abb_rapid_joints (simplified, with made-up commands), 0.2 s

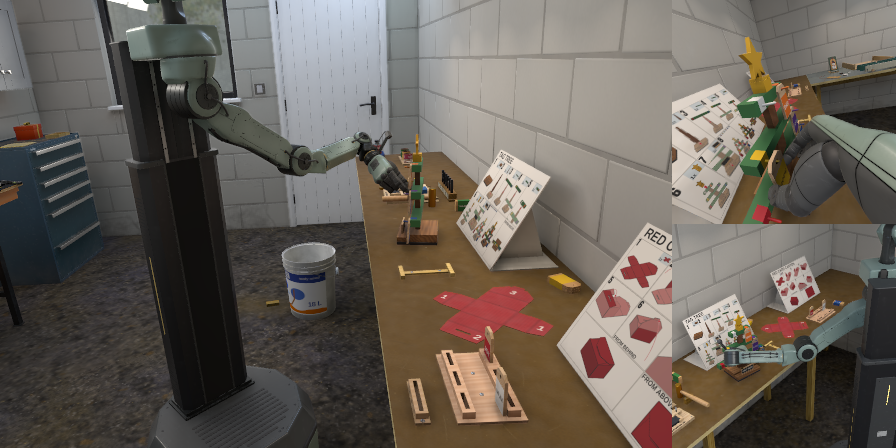R joints -95 49 47 -58 -106 154, 245 678 153, 60 42 -68, 57 -82 0, 21, tips 20 30 149, 20 85 149, 8 54 75, -13 51 68. Torso joints 595. Base. Camera 1334 -640 601, -71 63 -32, 68 73 -6
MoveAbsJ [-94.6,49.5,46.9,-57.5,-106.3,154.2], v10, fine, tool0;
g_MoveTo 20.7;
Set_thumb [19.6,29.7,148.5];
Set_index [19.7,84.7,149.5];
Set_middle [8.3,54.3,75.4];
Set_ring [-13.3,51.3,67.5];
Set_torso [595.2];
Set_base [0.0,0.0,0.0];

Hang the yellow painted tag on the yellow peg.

MoveAbsJ [-94.3,49.9,45.9,-57.4,-105.8,154.6], v20, fine, tool0;
g_MoveTo 5.7;
Set_thumb [20.5,40.5,146.0];
Set_index [21.5,73.5,147.1];
Set_middle [8.3,53.6,76.0];
Set_ring [-13.3,51.0,67.7];
Set_base [-0.2,0.0,0.0];
